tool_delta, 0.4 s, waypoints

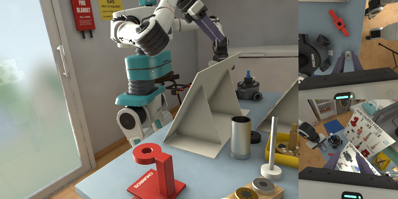R 273 53 882, 63 78 6, 9 0 -100, 64. L 373 357 1132, 0 100 0, -88 0 48, 27. Base. Camera 386, -4 31 95, 99 12 0

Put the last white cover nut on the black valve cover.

R500500500 L569489454500500462495 B500500500
